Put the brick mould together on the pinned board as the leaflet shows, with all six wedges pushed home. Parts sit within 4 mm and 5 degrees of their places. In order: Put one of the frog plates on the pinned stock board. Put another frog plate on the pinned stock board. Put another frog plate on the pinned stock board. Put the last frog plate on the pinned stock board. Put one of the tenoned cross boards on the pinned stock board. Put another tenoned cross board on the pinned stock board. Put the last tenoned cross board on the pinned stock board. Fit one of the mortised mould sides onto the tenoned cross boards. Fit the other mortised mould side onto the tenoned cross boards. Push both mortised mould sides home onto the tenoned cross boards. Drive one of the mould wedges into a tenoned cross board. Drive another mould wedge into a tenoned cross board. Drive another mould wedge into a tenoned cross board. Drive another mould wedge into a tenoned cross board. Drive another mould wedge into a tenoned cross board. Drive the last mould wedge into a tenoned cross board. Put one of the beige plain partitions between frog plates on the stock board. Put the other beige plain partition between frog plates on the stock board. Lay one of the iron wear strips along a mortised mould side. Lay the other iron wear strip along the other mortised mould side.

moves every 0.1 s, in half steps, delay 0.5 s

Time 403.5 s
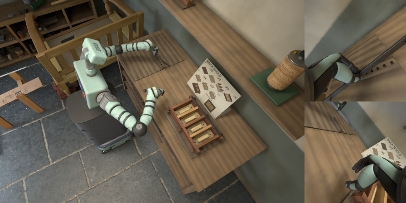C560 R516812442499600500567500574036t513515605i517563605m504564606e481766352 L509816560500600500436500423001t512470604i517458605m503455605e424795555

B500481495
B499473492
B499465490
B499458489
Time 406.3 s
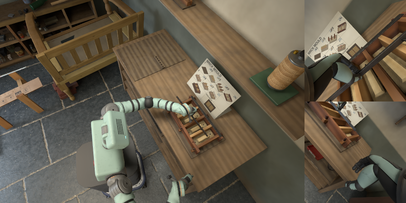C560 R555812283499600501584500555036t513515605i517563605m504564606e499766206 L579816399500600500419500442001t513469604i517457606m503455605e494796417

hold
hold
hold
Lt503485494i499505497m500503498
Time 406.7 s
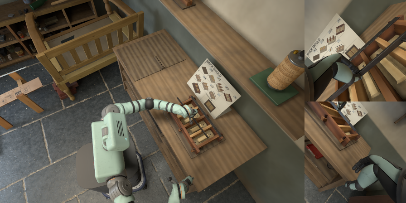C560 R555812283499600500584500555036t513515605i517563605m504564606e499766205 L579817399500600500419500442001t513469604i517457606m503455605e495796416

hold
hold
L496496499505500490500
L493496498510500481500
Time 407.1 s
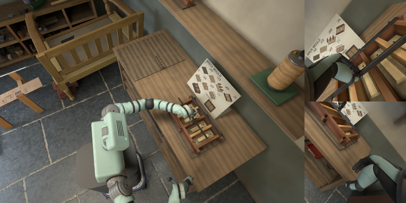C560 R555812282499600501584500555036t513515605i517563605m504564606e499766205 L579816399500600500419500442001t513469605i518458605m503454606e495795415

L493498498514500474500
L493500498515500471500
L493500498515502471500
L493500498517502471500
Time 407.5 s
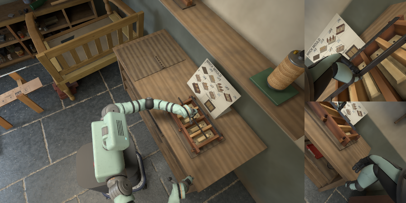C560 R555812282499600501584500555036t513515605i517563605m504564606e499766205 L579817399503600502419503442001t513469604i518458605m503454605e494796416

L492500496517500469500
L492500496515500469500
L493502498515502471500
L494502500515502471500e487508511
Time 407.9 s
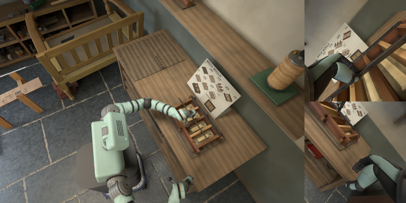C560 R555812282499600501584500555036t513515605i517563605m504564606e499766205 L579817399523596513421526444001t513469604i518458605m503454605e490801420

L495500498516500473500
L493502498515500476500
L496502499510500480500
L496498499507500485500
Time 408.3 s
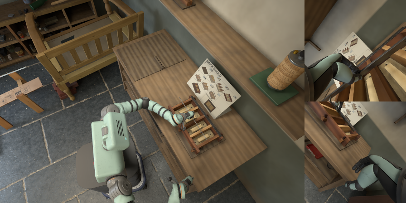C560 R555812282499600501584500555036t513515605i517563605m504564606e499766205 L578818398544586524430550449001t513469604i518458605m503454605e485806423

hold
L496496501501500497500
hold
hold
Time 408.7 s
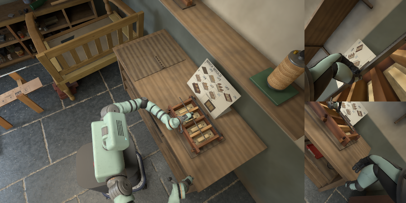C560 R555812282499600501584500555036t513515605i517563605m504564606e499766205 L578819398559574532441567456001t513470604i518458605m503454605e482808424

hold
L498502501
L498508501
L496510499
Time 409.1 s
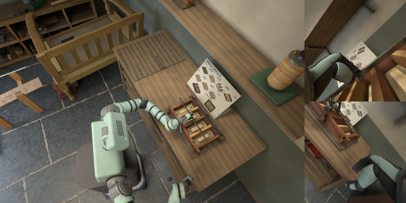C560 R555812282499600501584500555036t513515605i517563605m504564606e499766205 L578819398562571534443570457001t513470604i518458605m503454605e482809424

L496508499
L497508499
L497508499
L498504501
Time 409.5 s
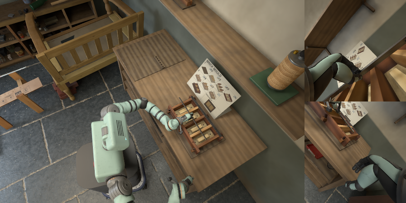C560 R555812282499600501584500555036t513515605i517563605m504564606e499766205 L579820398562571534443570457001t513470604i518458605m503454605e482809423

hold
L498500501
hold
L498496501
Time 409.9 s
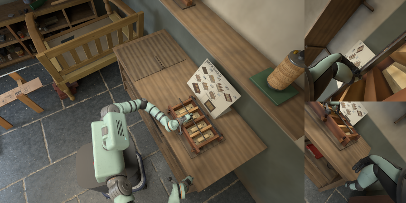C560 R555812282499600501584500555036t513515605i517563605m504564606e499766205 L578823398562571534443570457001t513469604i518458605m503454605e481810423

hold
hold
hold
hold
hold
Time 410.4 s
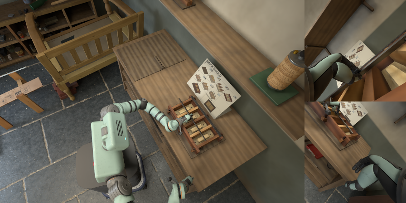C560 R555812282499600501584500555036t513515605i517563605m504564606e499766205 L578823398562571534443570457001t513469604i518457606m503454605e481810423

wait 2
Li499504498
Lt501493498i499503499m500501500
Lt500501500i500499500m500499500
hold
Lt500501500i500498501m500498500
Lt501501500i500496501m500497500
Lt501502499i500494501m500496500
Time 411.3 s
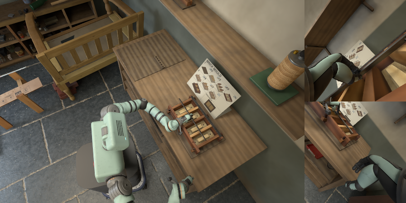C560 R555812282499600501584500555036t513515605i517563605m504564606e499766205 L578823398562571534443570457001t513469604i518457606m503454605e481810423

Lt501508499i500485500m500491500
Lt501514499i500482500m500487500
Lt501519499i500480499m500485500
Lt501516498i500487499
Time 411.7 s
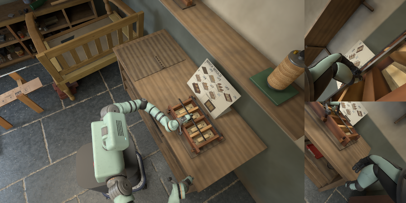C560 R555812282499600501584500555036t513515605i517563605m504564606e499766205 L578823398562571534443570457005t512473605i518458606m503453605e481810423

Lt500507499
Lt499497500
Lt499493501
Lm501500500
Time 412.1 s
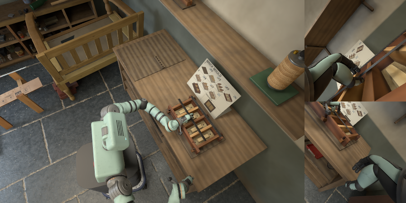C560 R555812282499600501584500555036t513515605i517563605m504564606e499766205 L578823398562571534443570457028t513483604i518444606m503442605e481810423

hold
hold
L499498503495502515500t500498500i500504500m500503500
L501500504489506529500t500496500i500505500m500505500
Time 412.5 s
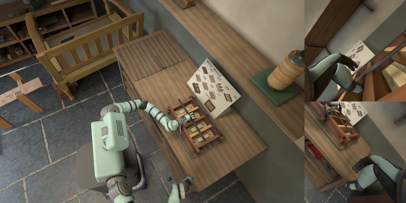C560 R555812282499600501584500555036t513515605i517563605m504564606e499766205 L578823398562571534443570457045t513492603i518434606m503434605e481810423

L501498504482508540500t500496500
L501498504478510546500t500499500i500501499m500499500e520466503
L501498504477510548500t501495500i500504499m500501500
L501496504477510548500t500499500i500501500
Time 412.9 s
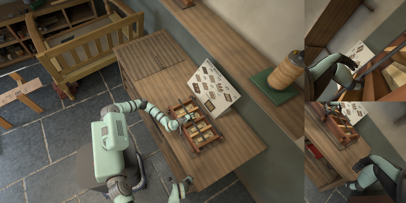C560 R555812282499600501584500555036t513515605i517563605m504564606e499766205 L578823398561572533442569457040t512487604i518434606m504434605e482810423

L503496501480510545500t500498500i500501500m500501500
L503496501484510538500t500493499i500504500m500503500
L500498500487506528500t500498500i500501500m500501500
L498498501490504520500t500501500i500498500
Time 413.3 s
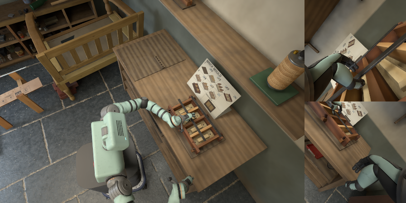C560 R555812282499600501584500555036t513515605i517563605m504564606e499766205 L579824398537591519422541454033t512484604i518439605m504437605e485804424

L498496501495502510500
hold
L496498501500500500500
hold
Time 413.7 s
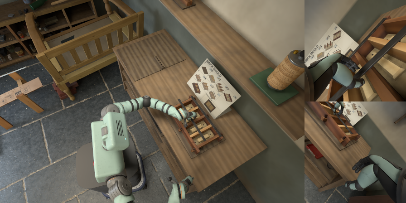C560 R555812282499600501584500555036t513515605i517563605m504564606e499766205 L579825398507600504411508456026t513480604i518442605m504439605e490798421

hold
hold
Lt500496500i500504500m500504500
hold
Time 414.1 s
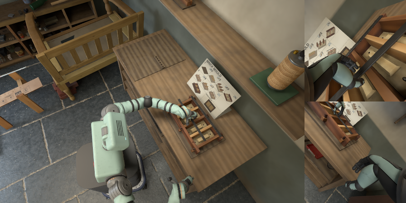C560 R555812282499600501584500555036t513515605i517563605m504564606e499766205 L579825397500600500410500457030t513482604i518439605m504440605e491797420

Lm500504500
Lt500497500i500504500m500505500
Lt500497500i500504500
Li500504500m500505500
Lt500497500i500504500m500505500
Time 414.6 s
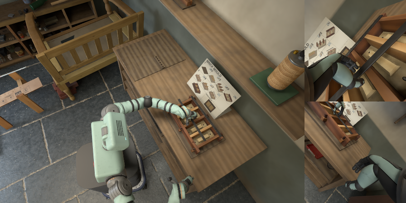C560 R555812282499600501584500555036t513515605i517563605m504564606e499766205 L578825397500600500410500457025t513480604i518442605m504442605e491797420

Lt500497500i500504500m500505500
Lt500502500i500504500m500499500
Lt500499500i500499500m500501499
Lt500495499i500502499m500503499
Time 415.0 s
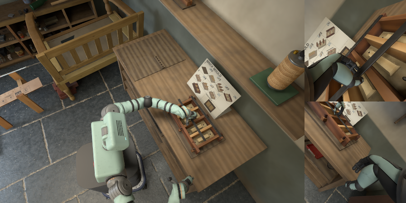C560 R555812282499600501584500555036t513515605i517563605m504564606e499766205 L578825397500600500410500457018t513477604i518446605m504447605e491797420

L496496501t501491498i500505498m500505499
Lt501489497i500507498m500505498
hold
Lm500505498
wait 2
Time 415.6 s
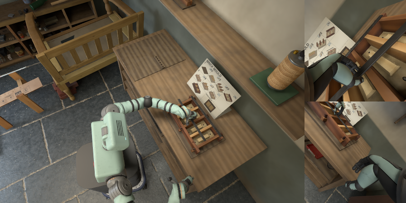C560 R555812282499600501584500555036t513515605i517563605m504564606e499766205 L578825398500600500410500457014t513476604i518449605m504449606e491797420

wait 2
L499496503
hold
L496496501
L496496501
hold
L496494501
L496484501
L496472499
L488468491
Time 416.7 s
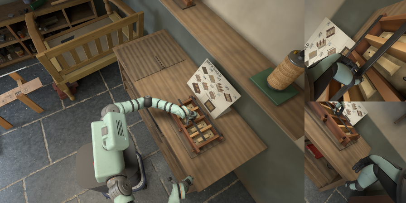C560 R555812282499600501584500555036t513515605i517563605m504564606e499766205 L579825398500600500410500457014t513476604i518449605m503449605e491797420

L476472481
L460482463500498500500e497504503
L447492451500496500500e496512501
L446498449498496501500e496516495
L452498453498496501500
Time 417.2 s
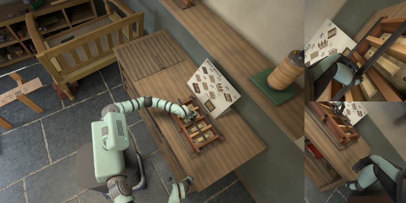C560 R555812282499600501584500555036t513515605i517563605m504564606e499766205 L578821397500600500410500457014t513476604i518449605m503449606e492796420

L460496463
L469496473501498502500
L482496485
hold
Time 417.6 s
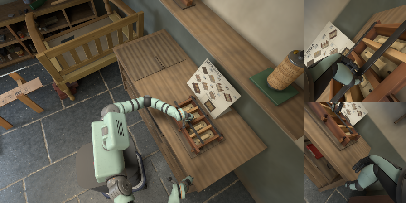C560 R555812282499600501584500555036t513515605i517563605m504564606e499766205 L568820388501600500411501455014t513476604i518449605m503449606e490798421

hold
hold
hold
L498500501500502500500
